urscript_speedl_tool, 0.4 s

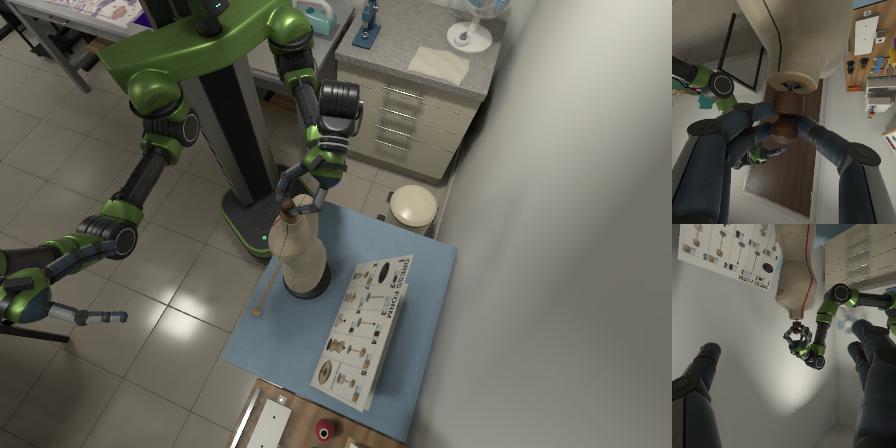R -397 593 164, 81 47 34, -43 9 90, 126, tips 0 -73 146, 12 72 147, -12 71 147. L -95 638 345, -66 60 -45, 61 8 -79, 17, tips 0 18 144, 12 -18 145, -12 -16 146. Base. Camera 1921, 1 91 42, 100 -1 0

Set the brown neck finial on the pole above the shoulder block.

speedl(in_tool([0.000, 0.000, 0.000, 0.00, 0.00, 0.00]), a=5) # right
rq_move(0) # right
set_thumb([0.000, 0.000, 0.000]) # right
set_index([0.000, 0.000, 0.000]) # right
set_middle([0.000, 0.000, 0.000]) # right
speedl(in_tool([0.001, -0.001, 0.001, 0.00, 0.00, 0.00]), a=5) # left
rq_move(249) # left
set_thumb([0.000, 0.000, 0.000]) # left
set_index([0.000, 0.000, 0.000]) # left
set_middle([0.000, 0.000, 0.000]) # left
set_base([0.000, 0.000, 0.000])
